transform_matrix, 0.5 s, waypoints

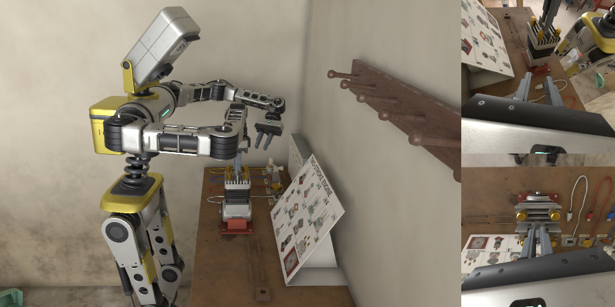R 350 75 238, 0 0 -100, -39 92 0, 10. L 423 269 249, -27 -72 -64, -94 35 0, 28. Base. Camera 522 -1215 830, -14 91 -38, 99 15 1
right matrix: -0.922 -0.386 0.003 0.350 -0.386 0.922 0.002 0.075 -0.003 0.000 -1.000 0.238; gripper: 0.010
left matrix: -0.225 -0.936 -0.269 0.423 -0.595 0.351 -0.723 0.269 0.771 -0.002 -0.637 0.249; gripper: 0.028
base: 0.000 0.000 0.000

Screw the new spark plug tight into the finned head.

right matrix: -0.709 0.705 0.004 0.350 0.705 0.709 -0.001 0.074 -0.004 0.002 -1.000 0.238; gripper: 0.000
left matrix: -0.229 -0.936 -0.268 0.423 -0.597 0.353 -0.720 0.268 0.769 -0.005 -0.640 0.250
